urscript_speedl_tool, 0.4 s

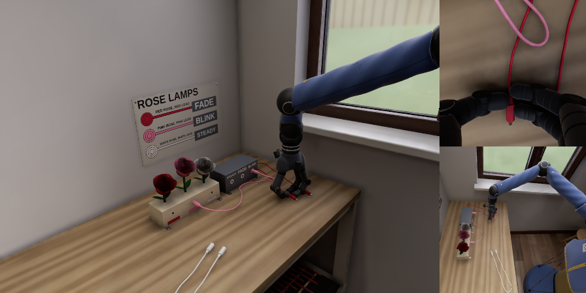R 226 583 932, 1 100 -1, 91 -1 42, 2, tips 0 -16 157, 15 5 158, -15 12 159. Base. Camera 583, -2 37 93, 100 6 0

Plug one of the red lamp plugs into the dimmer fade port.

speedl(in_tool([0.005, -0.008, -0.074, 0.01, 0.06, 0.41]), a=5)
rq_move(255)
set_thumb([0.000, 0.002, 0.001])
set_index([0.000, 0.000, 0.000])
set_middle([0.000, -0.001, 0.002])
set_base([0.000, 0.000, 0.000])
